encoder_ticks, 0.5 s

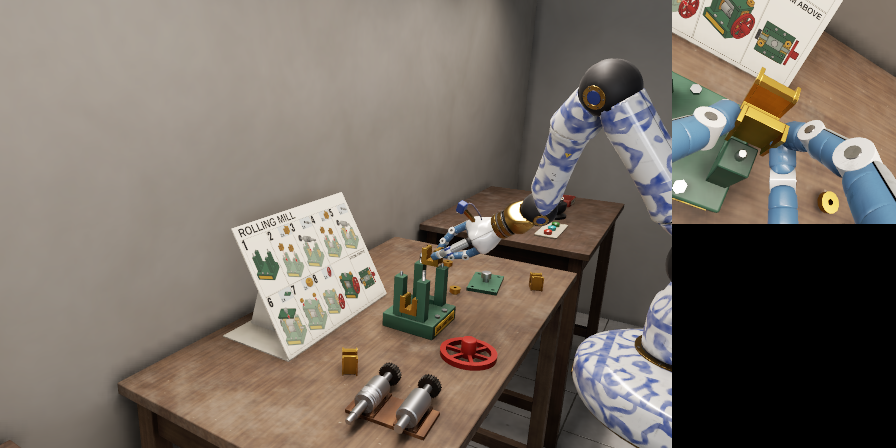R joints -16 28 -43 133 135 45 -51, 574 -122 967, 83 1 -55, 1 -100 -1, 17, tips 0 -39 146, 5 2 147, -5 2 147. Torso joints 520. Base. Camera 100 1064 1402, 53 -80 -28, -83 -56 1
1863,2366,1554,3562,3586,2565,1468,17,0,-39,146,5,2,147,-5,2,147,520,0,0,2048

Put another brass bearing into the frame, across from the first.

1861,2383,1557,3564,3610,2576,1459,33,0,-14,138,-25,-14,121,26,-15,121,521,0,0,2048
